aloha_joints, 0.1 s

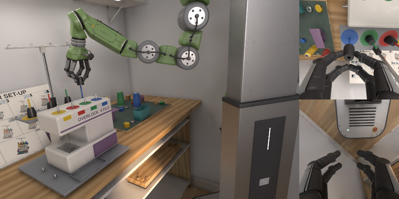R joints -28 -48 44 73 23 -81 -39, 229 -118 650, 0 0 -100, 0 100 0, 40, tips 18 -28 146, 18 28 147, -18 28 147, -18 -28 147. L joints 82 12 79 34 67 -143 -66, 198 721 1105, 20 21 -96, -70 72 1, 22, tips 18 18 146, 18 -19 146, -18 -6 141, -18 5 141. Torso joints 742. Base. Camera -758 586 1236, 94 -20 -27, -22 -97 -7
[1.430, 0.206, 1.376, 0.597, 1.168, -2.498, -1.160, 0.17, 0.018, 0.018, 0.146, 0.018, -0.019, 0.146, -0.018, -0.006, 0.141, -0.018, 0.005, 0.141, -0.489, -0.844, 0.767, 1.272, 0.403, -1.414, -0.678, 0.32, 0.018, -0.028, 0.146, 0.018, 0.028, 0.147, -0.018, 0.028, 0.147, -0.018, -0.028, 0.147, 0.742, 0.000, 0.000, 0.000]

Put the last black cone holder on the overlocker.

[1.429, 0.182, 1.353, 0.630, 1.146, -2.471, -1.183, 0.06, 0.018, -0.003, 0.137, 0.018, 0.011, 0.132, -0.018, 0.008, 0.134, -0.018, -0.008, 0.134, -0.489, -0.843, 0.767, 1.272, 0.403, -1.414, -0.679, 0.32, 0.018, -0.028, 0.146, 0.018, 0.028, 0.147, -0.018, 0.028, 0.147, -0.018, -0.028, 0.147, 0.742, 0.000, 0.000, 0.000]
